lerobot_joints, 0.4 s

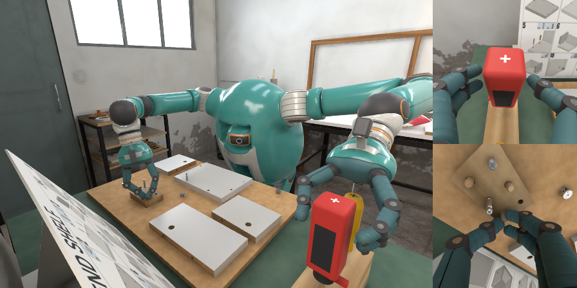R joints 112 35 -67 68 96 -84 -89, 592 26 55, 0 26 -97, -83 54 14, 0, tips 0 -9 145, 12 8 147, -12 5 145. L joints 132 120 -107 108 -97 29 -70, 585 506 188, 86 -3 -50, -5 -100 -2, 61, tips 0 40 145, 12 -39 147, -12 -39 147. Torso joints 390. Base. Camera 874 567 391, -69 -64 -32, -67 74 -3
{"right_j1.pos": 112.2, "right_j2.pos": 35.2, "right_j3.pos": -67.3, "right_j4.pos": 68.3, "right_j5.pos": 96.0, "right_j6.pos": -83.8, "right_j7.pos": -88.7, "right_grip.pos": 0, "right_thumb_x.pos": 0.0, "right_thumb_y.pos": -9.2, "right_thumb_z.pos": 144.7, "right_index_x.pos": 11.5, "right_index_y.pos": 8.1, "right_index_z.pos": 146.9, "right_middle_x.pos": -11.5, "right_middle_y.pos": 5.1, "right_middle_z.pos": 145.2, "left_j1.pos": 131.6, "left_j2.pos": 120.0, "left_j3.pos": -107.3, "left_j4.pos": 107.7, "left_j5.pos": -97.1, "left_j6.pos": 28.8, "left_j7.pos": -69.9, "left_grip.pos": 49, "left_thumb_x.pos": 0.0, "left_thumb_y.pos": 39.7, "left_thumb_z.pos": 145.2, "left_index_x.pos": 11.5, "left_index_y.pos": -38.7, "left_index_z.pos": 146.7, "left_middle_x.pos": -11.5, "left_middle_y.pos": -38.6, "left_middle_z.pos": 146.6, "t1.pos": 390.0, "forward.pos": 0.0, "left.pos": 0.0, "turn_left.pos": 0.0}

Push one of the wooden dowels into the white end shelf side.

{"right_j1.pos": 112.5, "right_j2.pos": 35.3, "right_j3.pos": -67.2, "right_j4.pos": 68.3, "right_j5.pos": 96.1, "right_j6.pos": -84.0, "right_j7.pos": -88.6, "right_grip.pos": 0, "right_thumb_x.pos": 0.0, "right_thumb_y.pos": -4.4, "right_thumb_z.pos": 143.3, "right_index_x.pos": 11.5, "right_index_y.pos": 1.2, "right_index_z.pos": 145.0, "right_middle_x.pos": -11.5, "right_middle_y.pos": 3.0, "right_middle_z.pos": 144.9, "left_j1.pos": 132.7, "left_j2.pos": 120.0, "left_j3.pos": -103.7, "left_j4.pos": 106.7, "left_j5.pos": -93.7, "left_j6.pos": 33.2, "left_j7.pos": -72.6, "left_grip.pos": 49, "left_thumb_x.pos": 0.0, "left_thumb_y.pos": 39.9, "left_thumb_z.pos": 145.2, "left_index_x.pos": 11.5, "left_index_y.pos": -38.6, "left_index_z.pos": 146.7, "left_middle_x.pos": -11.5, "left_middle_y.pos": -38.5, "left_middle_z.pos": 146.6, "t1.pos": 390.0, "forward.pos": 0.0, "left.pos": 0.0, "turn_left.pos": 0.0}
